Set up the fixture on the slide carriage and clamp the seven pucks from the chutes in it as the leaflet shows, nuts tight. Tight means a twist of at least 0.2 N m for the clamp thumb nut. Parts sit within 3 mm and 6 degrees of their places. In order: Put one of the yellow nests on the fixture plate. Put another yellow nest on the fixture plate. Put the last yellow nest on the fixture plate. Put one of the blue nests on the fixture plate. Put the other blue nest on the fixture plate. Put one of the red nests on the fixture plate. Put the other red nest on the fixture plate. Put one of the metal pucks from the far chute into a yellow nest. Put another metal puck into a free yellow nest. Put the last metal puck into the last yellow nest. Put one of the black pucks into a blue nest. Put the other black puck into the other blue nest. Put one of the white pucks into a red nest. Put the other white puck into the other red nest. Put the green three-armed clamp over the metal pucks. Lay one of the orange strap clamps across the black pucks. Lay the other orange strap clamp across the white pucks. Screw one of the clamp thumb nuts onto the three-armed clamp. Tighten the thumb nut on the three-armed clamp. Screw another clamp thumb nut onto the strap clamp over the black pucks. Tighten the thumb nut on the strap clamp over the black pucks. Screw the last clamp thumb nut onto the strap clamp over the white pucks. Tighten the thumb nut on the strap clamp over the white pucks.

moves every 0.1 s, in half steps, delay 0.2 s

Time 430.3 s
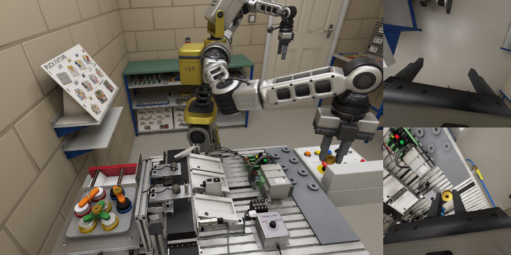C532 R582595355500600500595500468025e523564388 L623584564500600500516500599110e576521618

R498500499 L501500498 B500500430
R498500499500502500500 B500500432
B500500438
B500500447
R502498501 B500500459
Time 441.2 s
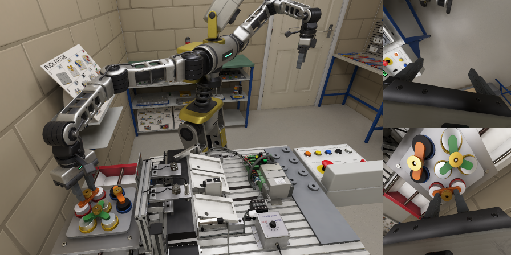C532 R416627362500600500471500404033e430563432 L632584520500600500552500585110e609521588

R500500500500384500500
R500500500500386500500
R500500500500394500482e498504499
R500500500500432500500
hold
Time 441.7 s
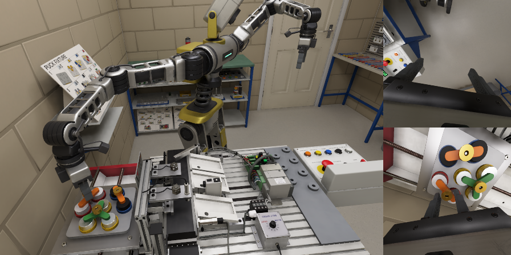C532 R415627362500600500572500430033e430564432 L632584520500600500552500585110e609521588

hold
hold
hold
R500500500500548500500
R500500500500596500500
R500500500500614500500e498504499
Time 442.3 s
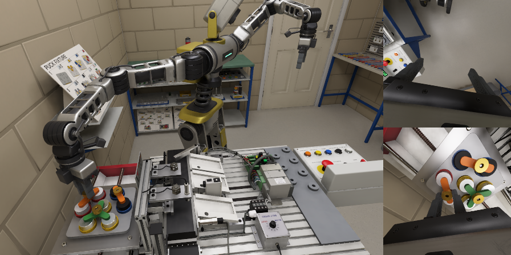C532 R416627362500600500589500454025e430564432 L632584520500600500552500585110e609521588

R500500500500616500500
R500500500500616500500
R501500498500614500500
R501500498500614500500e501500498
R501502498500614500500
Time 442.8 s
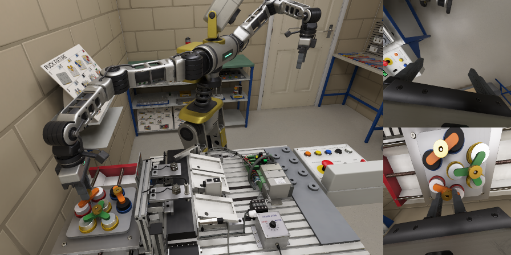C532 R415627362500600500509500400025e430563432 L632584520500600500552500585110e609521588

R501500498498616499500
R501500498500616500500
R499500497500616500500e501498498
R499500497500614500500
R499500497500614500500
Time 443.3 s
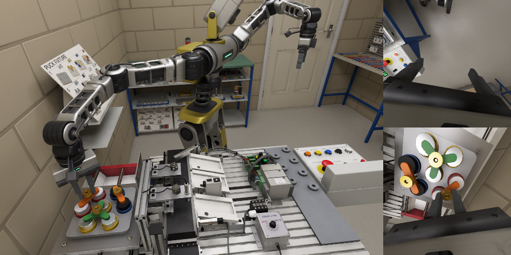C532 R416627362500600500422500437025e430562432 L632584520500600500552500585110e609521588

R499500497499616502500e500498500
R499500497499616502500
R497500496500616500500
R497500496499616502500
R497500496499616502500e501494498
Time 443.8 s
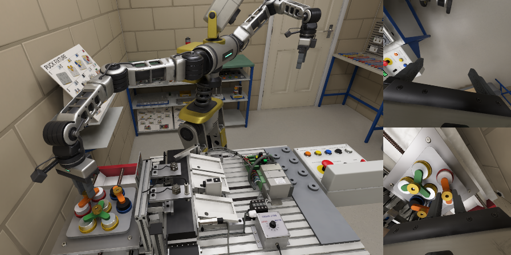C532 R416627362500600500413500549025e430561432 L632584520500600500552500585110e609521588

R497500496499614502500
R496500498499616502500e500494500
R496500498500616500500
R496500498500616500500
R496500498502616501500e504496497
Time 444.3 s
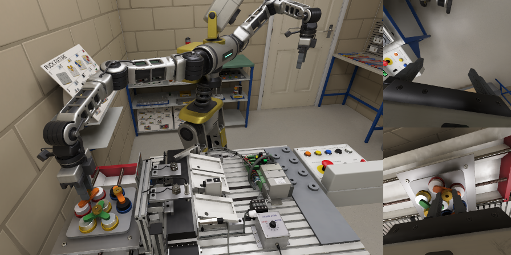C532 R416627362500600500503500600025e431559431 L632584520500600500552500585110e609521588

R498500499502614501500
R498500499500614500500
R498500499500608500510e502492496
R498500499500568500507
R500500500500524500500
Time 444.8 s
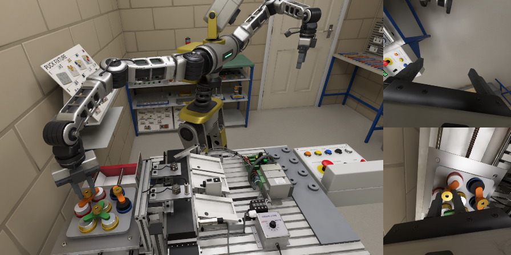C532 R416627362500600500590500544025e431557431 L632584520500600500552500585110e609521588

hold
R500500500500492500500
R500500500500450500500
R500500500500408500500
R500500500500388500500e497512501
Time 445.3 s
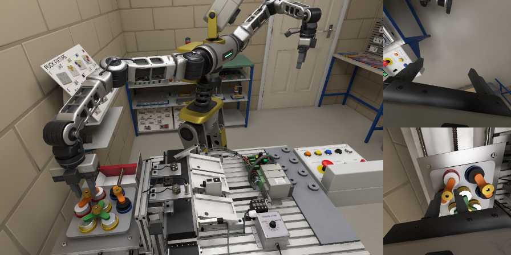C532 R416627362500600500599500517032e431556431 L632584520500600500552500585110e609521588

R499500502500384500500
R500500500500384500500
R500500500500386500500e498512504
R500500500500386500500
R500500500500384500500
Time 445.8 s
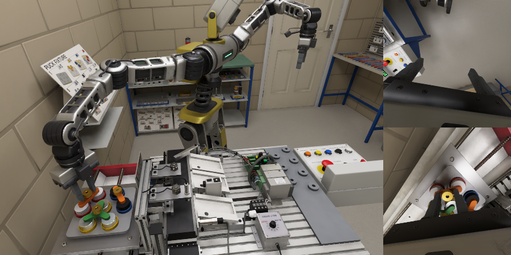C532 R416627362500600500540500592032e431558431 L632584520500600500552500585110e609521588

R500500500499384502500
R500500500500384500500e498512504
R500500500500386500500
R500500500498386499500
R497500501500384500500
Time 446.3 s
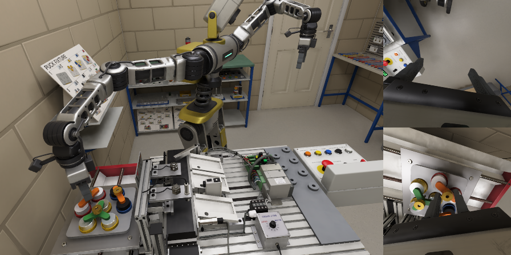C532 R416627362500600500437500578032e431561431 L632584520500600500552500585110e609521588

R500500500500384500500e499510502
R501502498500384500500
R500500500500386500500
R500500500500386500500
R500500500500384500500e499508502
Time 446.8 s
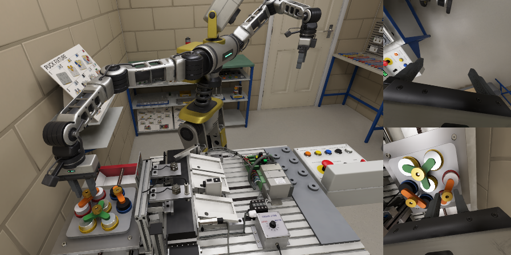C532 R416627362500600500402500480032e430562432 L632584520500600500552500585110e609521588

R500500500500384500500
R500500500500384500500
R499500502500384500500
R500500500500386500500e498508499
R500500500500386500500
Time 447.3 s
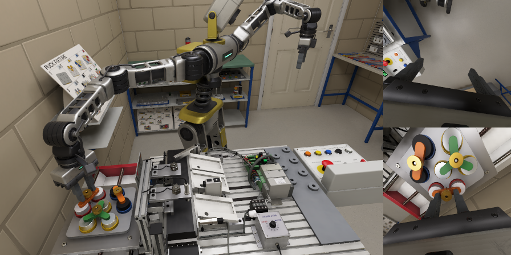C532 R416627362500600500472500404032e430563432 L631584520500600500552500585110e608521588

R500500500500384500500
R500500500500384500500e498504499
R500500500500392500483
R500500500500434500500
R500500500500478500500
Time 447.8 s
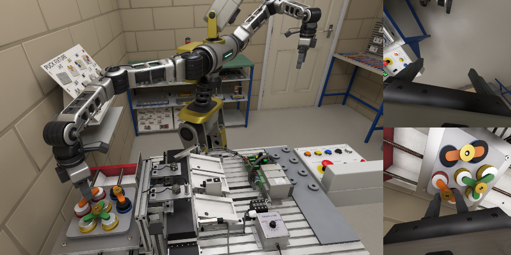C532 R416627362500600500573500431032e430564432 L632584520500600500552500585110e609521588

R500500500500496500500
hold
hold
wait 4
R500500500500550500500
R500500500500598500500e499500497
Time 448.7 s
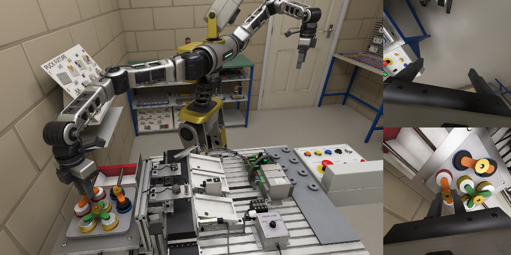C532 R416627362500600500590500456025e430564432 L632584520500600500552500585110e609521588

R500500500500614500500
R500500500500614500500
R500500500500614500500e499502497
R501500498501616498500
R501500498501616498500
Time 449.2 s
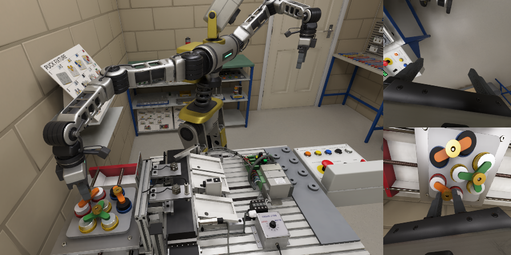C532 R415627362500600500531500405025e430563432 L632584520500600500552500585110e609521588

R501500498500616500500
R501500498500616500500e500496500
R501500498500614500500
R499500497500614500500e501498498
R499500497500616500500
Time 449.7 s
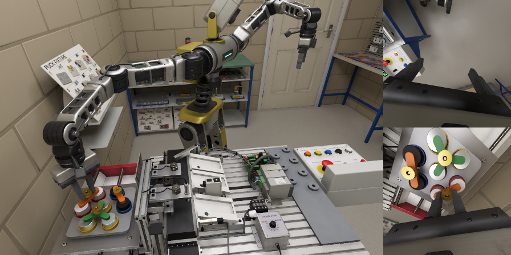C532 R416627362500600500430500429025e430563432 L632584520500600500552500585110e609521588

R499500497500616500500e501498498
R499500497500616500500
R499500497500616500500
R499500497500616500500e502494496
R497500496500616500500
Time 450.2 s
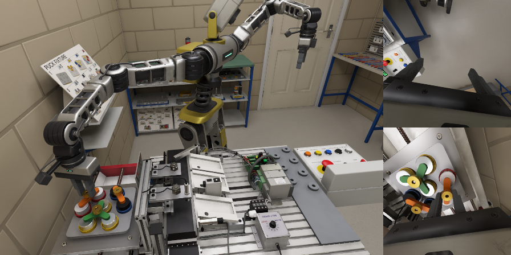C532 R416627362500600500404500529025e430562432 L632584520500600500552500585110e609521588

R497500496500616500500e502500496
R497500496500616500500
R496500498500616500500
R496500498500614500500
R496500498500614500500e502492496
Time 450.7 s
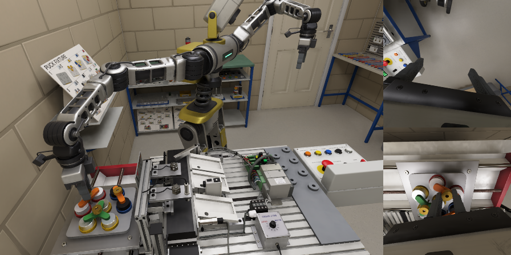C532 R416627362501600500482500598025e431560431 L632584520500600500552500585110e609521588

R496500498502616501500
R498500499502616501500e503494499
R498500499502616501500
R498500499500608500510
R498500499500568500507
